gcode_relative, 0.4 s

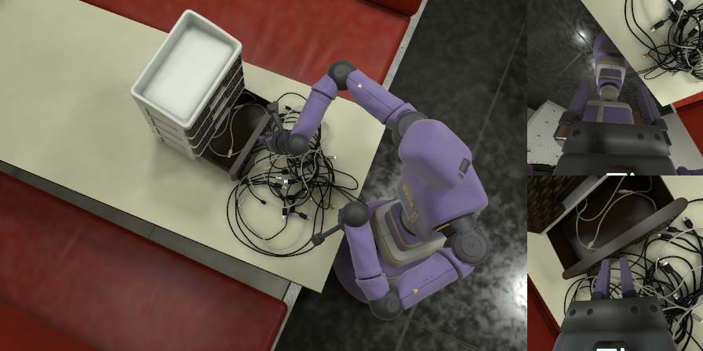R 378 -357 118, 32 -54 -78, -94 -27 -20, 14. L 277 -1 233, 0 0 -100, 0 -100 0, 68. Camera 561 243 1883, -8 -27 -96, -94 35 -2

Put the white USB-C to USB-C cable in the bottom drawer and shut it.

T1 G91 G1 X-7.3 Y14.3 Z-39.8 A-10.2 B6.4 C18.0 S14.0
